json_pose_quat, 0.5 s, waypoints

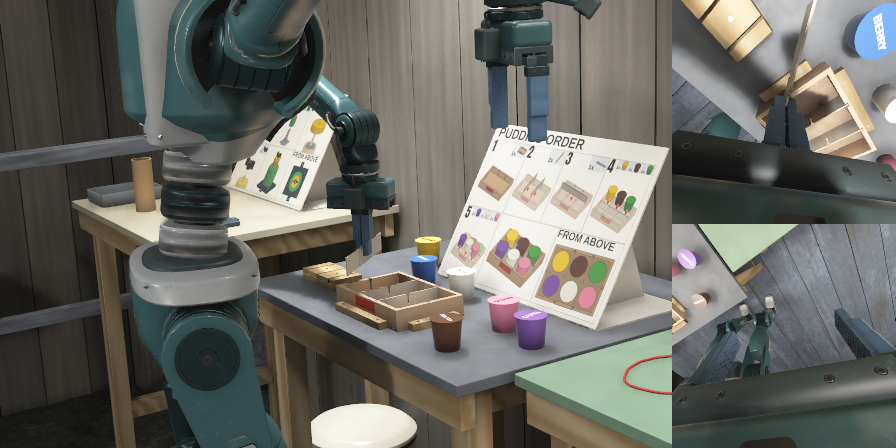R 340 -339 1174, 0 0 -100, 0 -100 0, 110. L 286 267 888, 0 -1 -100, 84 -54 0, 1. Base. Camera -132 -1571 1367, 19 96 -22, 98 -21 -6
{"right": {"position": [0.340, -0.339, 1.174], "rotation": [0.000, 1.000, 0.000, 0.000], "gripper": 0.110}, "left": {"position": [0.286, 0.267, 0.888], "rotation": [0.001, 0.878, 0.479, -0.003], "gripper": 0.001}, "base": [0.000, 0.000, 0.000]}

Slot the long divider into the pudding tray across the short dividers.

{"left": {"position": [0.308, 0.198, 0.887], "rotation": [0.001, 0.704, 0.711, -0.002], "gripper": 0.000}}
